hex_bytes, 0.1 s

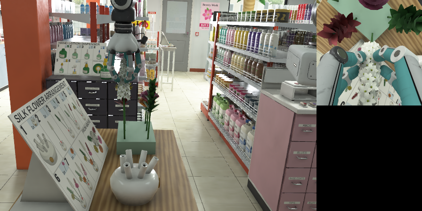R -110 189 991, 0 100 7, -10 7 -99, 32, tips 0 -22 147, 23 -8 146, 15 20 147, -15 20 147, -22 -7 146. Base. Camera 467, 1 28 96, 100 -4 0

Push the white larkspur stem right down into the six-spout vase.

7F37FA7B6800800800E49800800800800800800800800800800800800800800800800800800
